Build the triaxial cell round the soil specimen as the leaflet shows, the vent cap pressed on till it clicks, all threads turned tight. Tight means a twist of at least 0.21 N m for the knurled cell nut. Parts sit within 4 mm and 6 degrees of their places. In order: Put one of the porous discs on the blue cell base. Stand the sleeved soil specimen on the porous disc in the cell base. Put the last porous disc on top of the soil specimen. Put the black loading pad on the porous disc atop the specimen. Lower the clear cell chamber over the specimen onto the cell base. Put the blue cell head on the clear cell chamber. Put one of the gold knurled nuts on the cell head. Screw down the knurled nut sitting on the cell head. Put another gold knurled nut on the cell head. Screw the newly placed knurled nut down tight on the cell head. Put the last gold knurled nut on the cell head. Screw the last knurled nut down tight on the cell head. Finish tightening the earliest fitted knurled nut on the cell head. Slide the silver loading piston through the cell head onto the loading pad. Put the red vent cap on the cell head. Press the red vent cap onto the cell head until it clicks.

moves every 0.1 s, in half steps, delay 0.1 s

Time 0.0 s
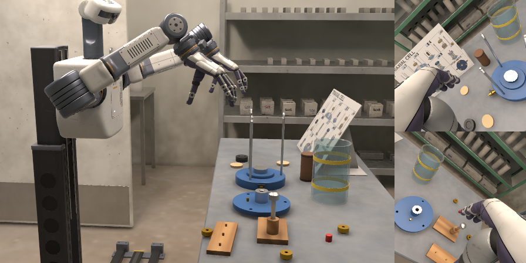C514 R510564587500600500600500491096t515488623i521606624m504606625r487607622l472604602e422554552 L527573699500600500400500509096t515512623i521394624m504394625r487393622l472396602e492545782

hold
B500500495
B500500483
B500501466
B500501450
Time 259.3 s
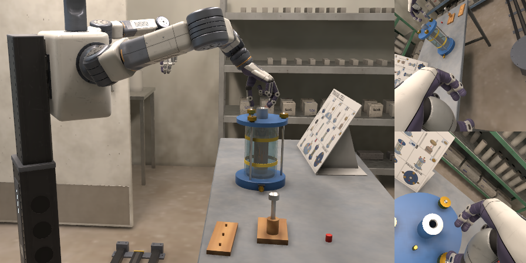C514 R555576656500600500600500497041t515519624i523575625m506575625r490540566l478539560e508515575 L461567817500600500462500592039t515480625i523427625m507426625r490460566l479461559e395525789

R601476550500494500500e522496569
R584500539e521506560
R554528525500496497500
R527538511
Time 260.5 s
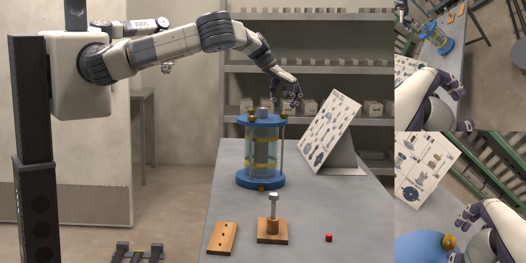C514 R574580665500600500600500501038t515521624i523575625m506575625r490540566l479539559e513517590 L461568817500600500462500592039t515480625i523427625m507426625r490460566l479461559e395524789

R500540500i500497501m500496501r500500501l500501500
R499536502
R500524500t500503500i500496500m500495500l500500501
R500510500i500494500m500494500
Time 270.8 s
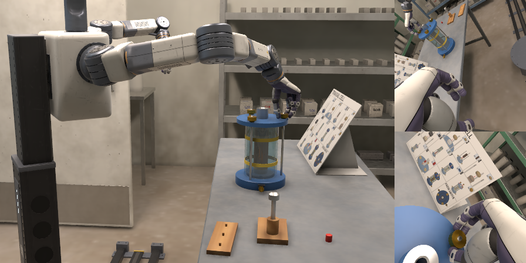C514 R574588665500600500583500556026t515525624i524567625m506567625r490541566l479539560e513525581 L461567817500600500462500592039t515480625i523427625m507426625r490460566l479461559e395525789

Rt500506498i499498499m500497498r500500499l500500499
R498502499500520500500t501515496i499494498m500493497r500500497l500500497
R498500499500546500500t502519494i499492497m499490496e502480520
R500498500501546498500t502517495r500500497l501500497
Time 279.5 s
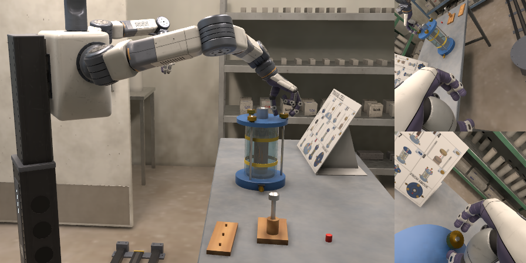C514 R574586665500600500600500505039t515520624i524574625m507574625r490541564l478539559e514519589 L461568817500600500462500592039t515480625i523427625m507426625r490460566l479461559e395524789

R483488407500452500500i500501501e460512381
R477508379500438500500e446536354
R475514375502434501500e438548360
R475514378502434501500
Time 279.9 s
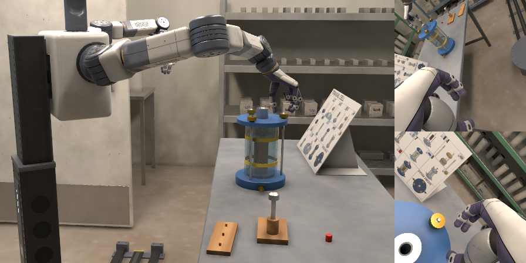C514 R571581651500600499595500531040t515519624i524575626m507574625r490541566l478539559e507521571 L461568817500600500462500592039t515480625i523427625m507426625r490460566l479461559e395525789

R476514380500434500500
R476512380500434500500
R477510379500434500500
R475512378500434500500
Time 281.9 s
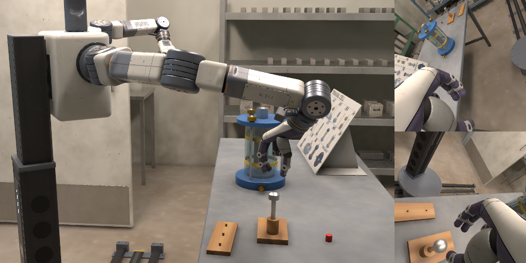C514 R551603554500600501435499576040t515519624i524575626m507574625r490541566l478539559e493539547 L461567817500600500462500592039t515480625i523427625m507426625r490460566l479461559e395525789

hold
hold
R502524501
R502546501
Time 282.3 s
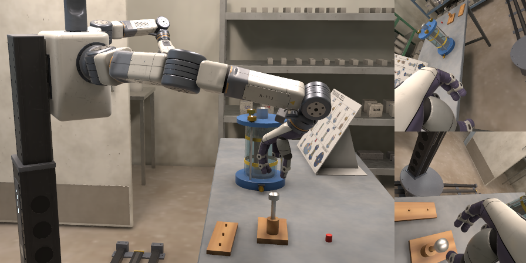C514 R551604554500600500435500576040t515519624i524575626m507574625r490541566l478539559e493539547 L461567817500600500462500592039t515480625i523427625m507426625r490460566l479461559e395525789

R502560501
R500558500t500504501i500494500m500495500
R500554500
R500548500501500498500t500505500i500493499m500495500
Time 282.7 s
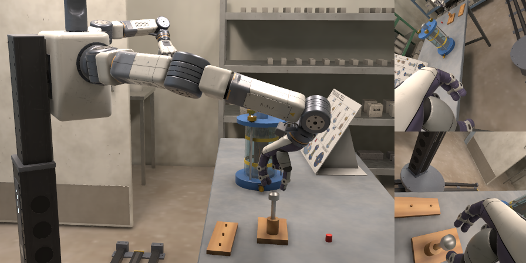C514 R552613554500600500435500576039t515519624i524574626m507573625r490541566l478539559e495542549 L461568817500600500462500592039t515480625i523427625m507426625r490460566l479461559e395525789

R500530500t500506500i500493500m500495500
Rt500505500i500494500m500495500
R500502500t500505500i500495500m500495500
Rt500501500i500498500m500495500
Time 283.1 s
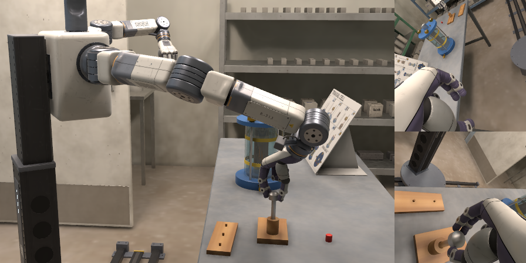C514 R551620554500600500435500576024t515526625i524565626m506566625r490541566l478539559e497545550 L461568817500600500462500592039t515480625i523427625m507426625r490460566l479461559e395525789

Rt500502499i500498499m500499499
Rt500507498i499496499m500498499r500500499
Rt501511498i499495499r500500497l501500497
Rt501510498m500497499
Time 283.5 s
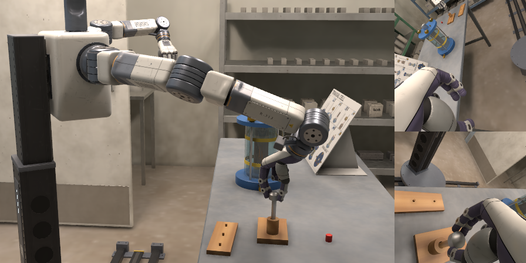C514 R551620554500600500435500576023t515526625i524563625m507564625r490541566l478539559e497545550 L461568817500600500462500592039t515480625i523427625m507426625r490460566l479461559e395525789

Rr500500497
Rt501508498i499495498m499496498r500500497l500500498
Rl500500498
Rr500500497l500501498
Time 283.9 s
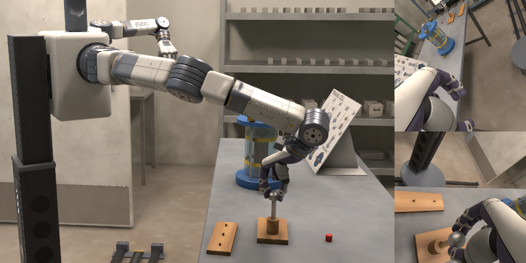C514 R551620554500600500435500576021t515527624i524563626m507565625r490540562l479539556e497545550 L461568817500600500462500592039t515480625i523427625m507426625r490460566l479461559e395525789

Rt501509498r500500497l501501498
Rl501501498
Rr500501498l500501498
R500482500
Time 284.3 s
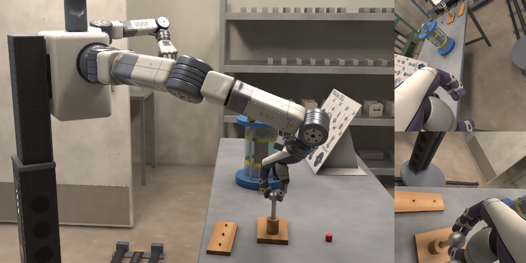C514 R551620554500600500435500576021t515527624i524563625m506564625r490540558l479541553e497545550 L461568817500600500462500592039t515480625i523427625m507426625r490460566l479461559e395525789

R500450500
R503416505500504500500r500501499l500501499
R506392515500510500500
R512392533500520500500
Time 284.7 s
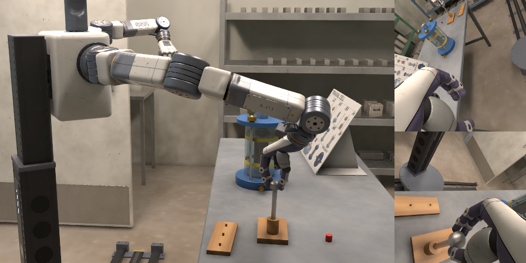C514 R552612554500600500435500576021t515527624i524563625m506564625r490541557l478541552e495542548 L461568817500600500462500592039t515480625i523427625m507426625r490460566l479461559e395525789

R523408552500528500500t500509498r499501499
R530430568500534500500
R534444573502538501500
R534450576502542501500
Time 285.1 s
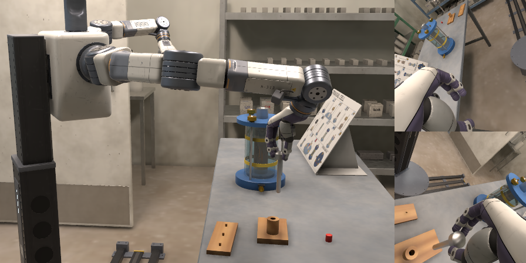C514 R555594563501600500448501586021t515527624i524563625m506564625r490542556l478542551e492539546 L461567817500600500462500592039t515480625i523427625m507426625r490460566l479461559e395525789

R536452580500544500500
R539450588500544500500e508484509
R542448598500544500500e512476514
R541448602500544500500
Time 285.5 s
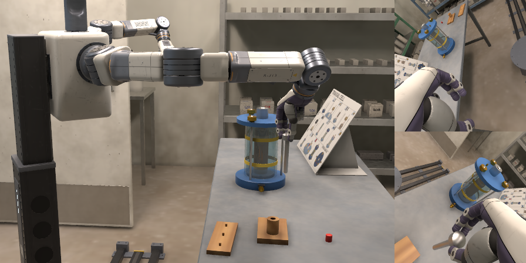C514 R563584580500600500477500597021t515527624i524563625m506564625r490543556l478542551e493536547 L461567817500600500462500592039t515480625i523427625m507426625r490460566l479461559e395525789

R537446604501546498500
R528446605501546498500
R520444606501546498500
R513448605500544500500
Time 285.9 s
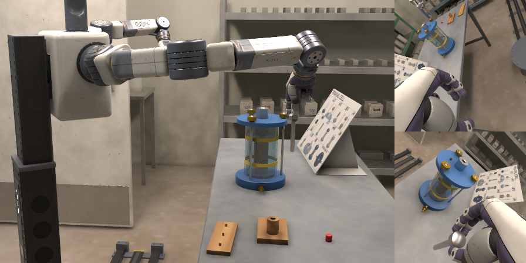C514 R570574599500600500506500600021t514527624i524563625m506564625r490543556l478542551e495532550 L461568817500600500462500592039t515480625i523427625m507426625r490460566l479461559e395524789

R506446605500544500500
R499446607500544500500e509470518
R490446608501544498500e506464518
R482446609501544498500e508460522
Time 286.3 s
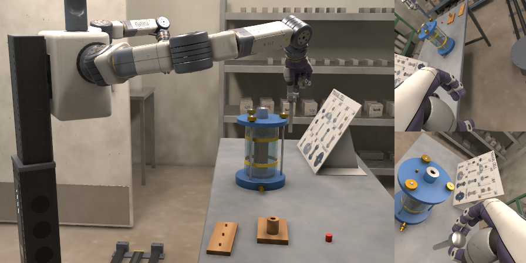C514 R571565619500600499534501594021t514527624i524563625m506564625r490543556l478542551e497528553 L461568817500600500462500592039t515480625i523427625m507426625r490460566l479461559e395524789

R473446607501544498500e510454529
R470448604500544500500
R468452600502546501500
R468458595502546501500
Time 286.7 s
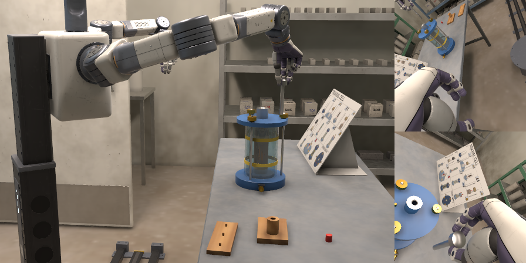C514 R566555639500600499559501581021t514527624i524563625m506564625r490543556l478542551e499520558 L461568817500600500462500592039t515480625i523427625m507426625r490460566l479461559e395525789

R468464587503546500500
R472472580500544500500e510444554
R471478577500542500500e510444562
R476492571500538500500e508450563
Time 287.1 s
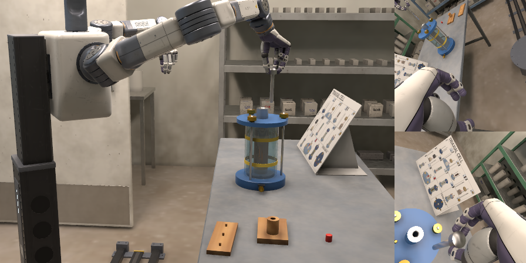C514 R561549654500600500578500563021t514527624i524563625m506564625r490543556l478542551e501510567 L461567817500600500462500592039t515480625i523427625m507426625r490460566l479461559e395525789

R478514559500532500500e509466553
R486522540500522500500
R492516519500512500500
hold
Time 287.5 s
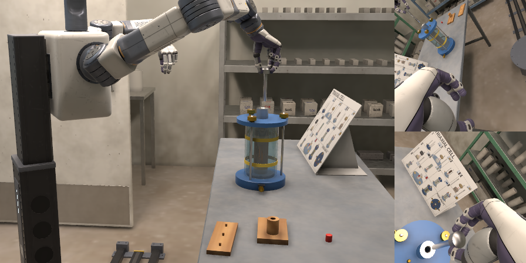C514 R557551666500600499590500545021t514527624i524563625m506564625r490543556l478542551e503503577 L461568817500600500462500592039t515480625i523427625m507426625r490460566l479461559e395524789

hold
hold
hold
hold
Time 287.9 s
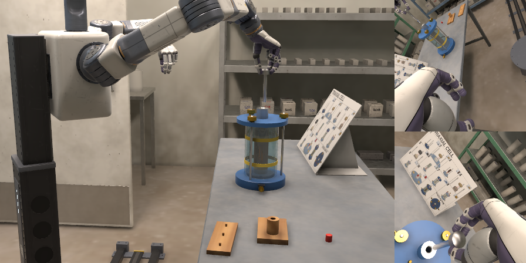C514 R557551666500600499590500544021t514527624i524563625m506564625r490543556l478542551e503503578 L461567817500600500462500592039t515480625i523427625m507426625r490460566l479461559e395524789

R496512502
R492526504
R492536504
R495534503
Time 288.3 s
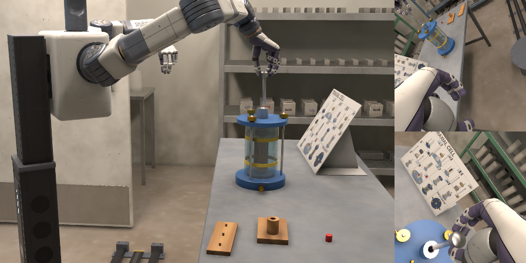C514 R556553666500600499590500544021t514527624i524563625m506564625r490543556l478542551e504503578 L461568817500600500462500592039t515480625i523427625m507426625r490460566l479461559e395524789

R499536502
R499542502
R500556500e507514503
R500564500e512526502
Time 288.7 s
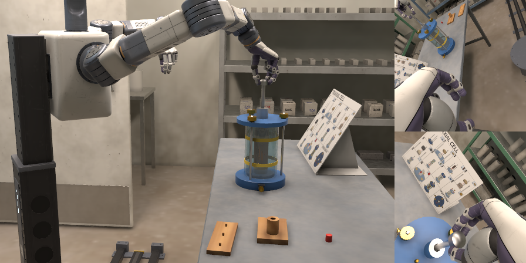C514 R556561667500600499590500544021t514527624i524563625m506564625r490543556l478542551e505506578 L461568817500600500462500592039t515480625i523427625m507426625r490460566l479461559e395524789

R500562500e516536500
R500552500
R500538500
R498528499t501507498i499496499m501497499
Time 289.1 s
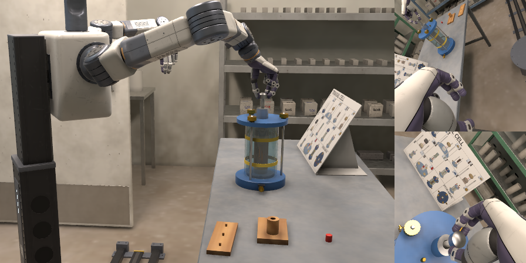C514 R556572667500600499590500544021t514527624i524563625m506564625r490543556l478542551e507511578 L461567817500600500462500592039t515480625i523427625m507426625r490460566l479461559e395524789

R498516499t500502500i500499500m500499500
R500508500t500499500i500501500m500501500
Rt500497500i500503500m499503500
R500502500t500495500i500505500m500505500
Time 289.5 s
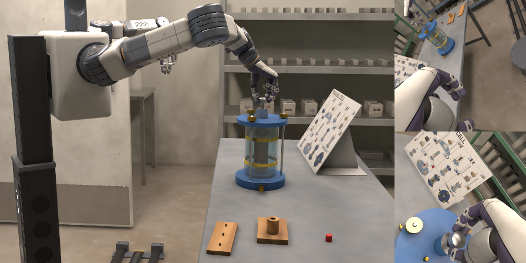C514 R556575667500600499590500544024t514526625i524564625m506565625r490543556l478542551e508513578 L461568817500600500462500592039t515480625i523427625m507426625r490460566l479461559e395524789

Rt501491500i500511500m500510500r500499502l501498503
Rt501494500r500498506l500499503
Rr500500505l501498505
Rr500499503l500499502
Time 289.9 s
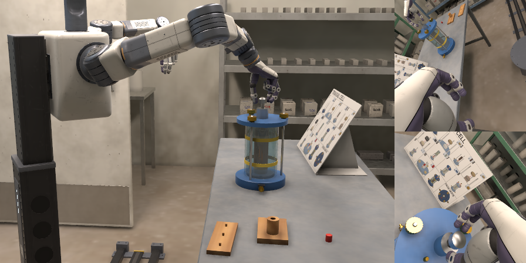C514 R556576667500600499590500544040t515519625i524573625m506574625r490541559l478541553e508513578 L461568817500600500462500592039t515480625i523427625m507426625r490460566l479461559e395525789

Rr500500502l500500502
R500484500t500506500i500495500m501495500r500499505l500499504
R500456497499502502500t500506500
R506454477500510500500i500495500
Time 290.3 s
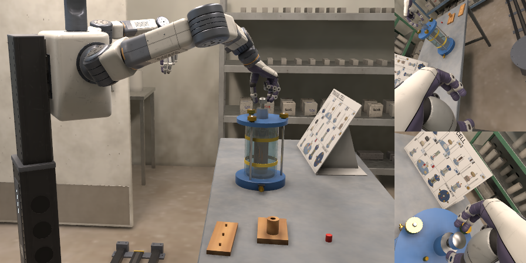C514 R556574667500600499590500544037t515521625i524573625m506573625r490540565l478539558e508513578 L461568817500600500462500592039t515480625i523427625m507426625r490460566l479461559e395525789

R515486443500524500500t500503500m500499500r501500500l501500500
R526524410500538500500t500507498i500496499m500497499r500500497l501501498
R529544397500544500500t499500500i500499500m500499500r500500499l501500500
R531548394500544500500t500498500i500501500r500500501l500500501
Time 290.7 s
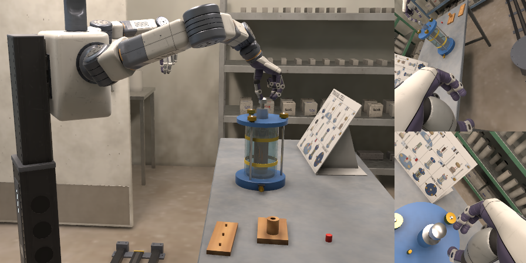C514 R559572656500600499596500528027t515527624i524568625m507570625r490540565l479539558e506513572 L461568817500600500462500592039t515480625i523427625m507426625r490460566l479461559e395525789

R529546397500542500500
R527544399500544500500i500501500r500500501e485546452
R527542399500544500500e485550455
R529544397498544499500
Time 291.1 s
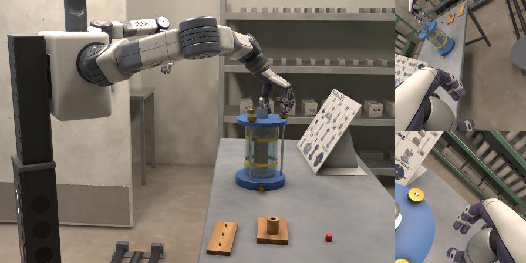C514 R564581636500600500600500500031t515524624i524570625m507570625r490540566l479539560e503520563 L461568817500600500462500592039t515480625i523427625m507426625r490460566l479461559e395525789

R530544396498544499500
R529544397500544500500
R527544399500544500500
R527544399500542500500
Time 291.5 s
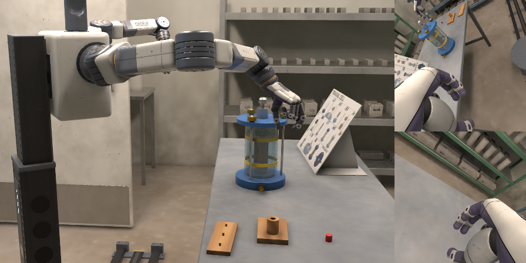C514 R569588619500600500597500475031t515524624i524570625m507570625r490540566l479539560e500528556 L461567817500600500462500592039t515480625i523427625m507426625r490460566l479461559e395524789

R529544397498542499500
R529544397500542500500
R529544397500544500500
R527544399500544500500
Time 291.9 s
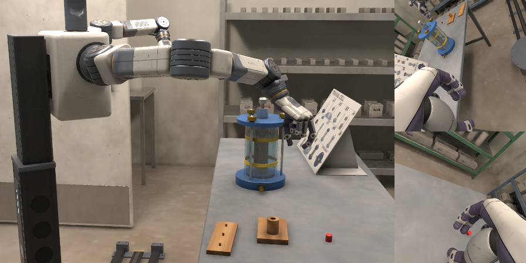C514 R575598597500600500584500446031t515524624i524570625m507570625r490540566l479539560e497533552 L461568817500600500462500592039t515480625i523427625m507426625r490460566l479461559e395524789

R527542399498544499500
R526542403498544499500
R526540408500544500500
R524540416500544500500
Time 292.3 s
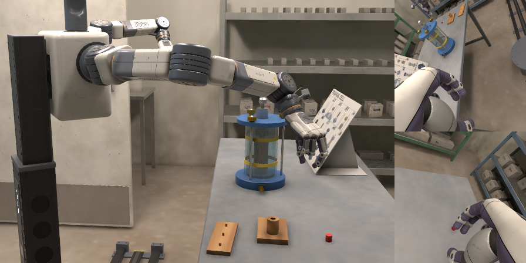C514 R580606579500600500565500424031t515524624i524570625m507570625r490540566l479539560e497536551 L461568817500600500462500592039t515480625i523427625m507426625r490460566l479461559e395524789

R521538422500542500500
R520538431498542499500e523504529
R519536435498544499500
R520544434498540499500
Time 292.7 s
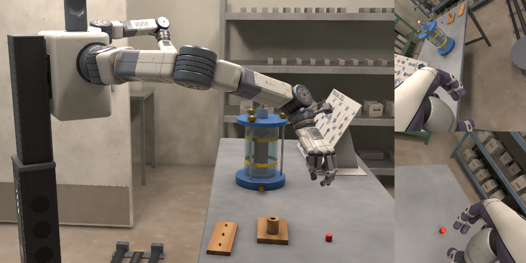C514 R584613564500600500542500409031t515524624i524570625m507570625r490540566l479539560e500538554 L461568817500600500462500592039t515480625i523427625m507426625r490460566l479461559e395525789

R522560425500534500500
R518574433499524502500
R512574456500518500500
R505558484500510500500
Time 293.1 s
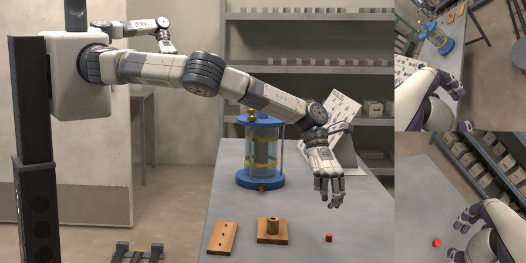C514 R588625551500600500522500402031t515524624i524570625m507570625r490540566l479539560e505543562 L461567817500600500462500592039t515480625i523427625m507426625r490460566l479461559e395525789

R500530497
hold
R499500502498500499500
R500500500
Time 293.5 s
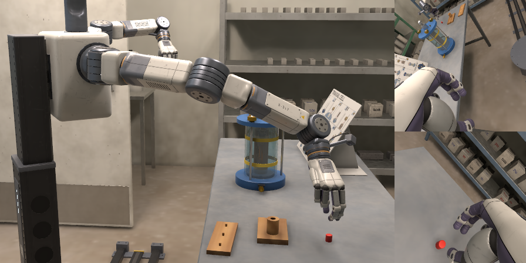C514 R588630550500600500519500402031t515524624i524570625m507570625r490540566l479539560e507547565 L461568817500600500462500592039t515480625i523427625m507426625r490460566l479461559e395525789

hold
R500504500
R500524500
R501546498
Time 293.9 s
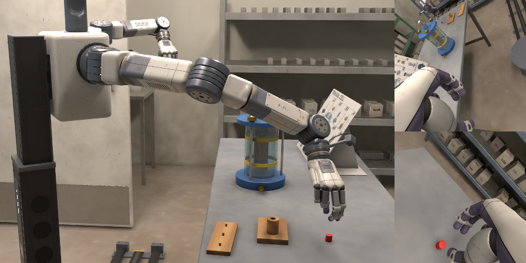C514 R588631550500600500519500402031t515524624i524570625m507570625r490540566l479539560e507547566 L461568817500600500462500592039t515480625i523427625m507426625r490460566l479461559e395525789

R503560500
R503560500t500505500i500495500m500495500
R502554501
R498546499i500495500m500495500
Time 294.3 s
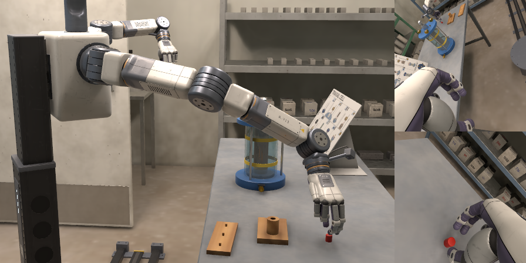C514 R588641550500600500519500402026t515526624i524567625m507567625r490540566l479539560e509553570 L461568817500600500462500592039t515480625i523427625m507426625r490460566l479461559e395525789

R498530499t500504500i500495500m500495500
Ri500495500m500495500
Rt500503500i500495500m500495500
Rt500504500i500495500m500495500
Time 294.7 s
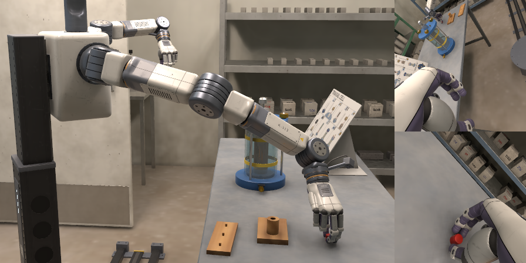C514 R588646550500600500519500402015t515530624i524561625m507561625r490540566l479539560e510558573 L461567817500600500462500592039t515480625i523427625m507426625r490460566l479461559e395525789

Ri500495500m500495500
Rt500499500i500495500m500499500
Rt500501500i500499500m500499500
Rt500508498i499498499m499497498r500500499l500500499
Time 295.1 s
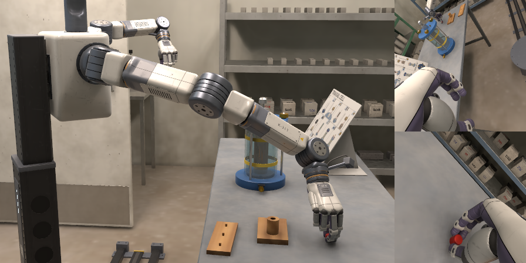C514 R588646550500600500519500402011t515531625i524557626m507558626r490540566l479539560e510558573 L461568817500600500462500592039t515480625i523427625m507426625r490460566l479461559e395525789

Rt501514496i499497498m499495497r500500497l501500497
Rt501512496
Rt501510497i499495498m500494498r500500497
R500482500r500500497l501500497e501480496
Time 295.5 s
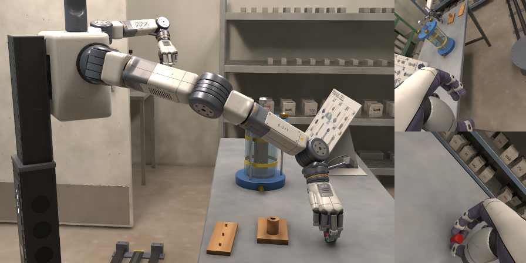C514 R588646550500600500519500402009t515534624i524557625m506558625r490540564l479539557e510558573 L461568817500600500462500592039t515480625i523427625m507426625r490460566l479461559e395525789

R499452502
R493424518t501510497i499494498r500500497
R483412543r500500497l500500498
R474412571500502500500t501511497m499493497l500500498e483450458
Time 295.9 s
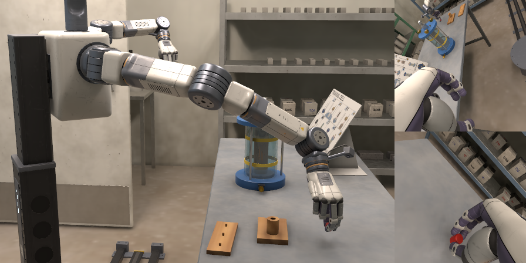C514 R587637552500600500519500402008t515534624i524557625m506558626r490540560l480539555e509552569 L461568817500600500462500592039t515480625i523427625m507426625r490460566l479461559e395524789

R468420587t501513496i498494498m499492496r500501497
R465430595502504501500i498493498l500501498
R464436599
R463438601m500493497r499501499
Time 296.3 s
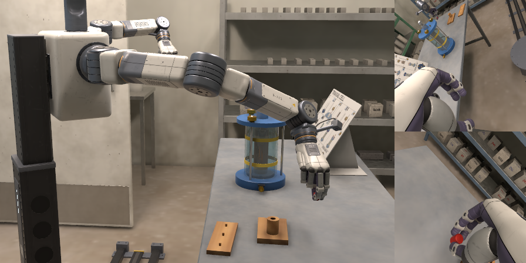C514 R582624566501600500517500402008t515534624i524557625m506557625r491541558l479539552e506543563 L461568817500600500462500592039t515480625i523427625m507426625r490460566l479461559e395525789

R461440602499502502500e507472513
R461444602t501514496r499501499l500501499e511470522
R460444604
R462444605502502501500e515474530
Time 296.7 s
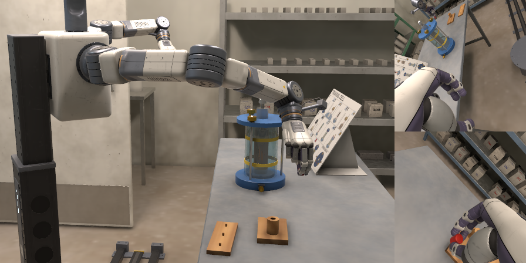C514 R575612585500600500516499401008t515534624i524556625m506557625r490541557l479541551e507538564 L461567817500600500462500592039t515480625i523427625m507426625r490460566l479461559e395525789

R462444605r500502499l500501500e518470538
R462444605502504501500e519470543
R460444604e521474550
R460446604e520478552
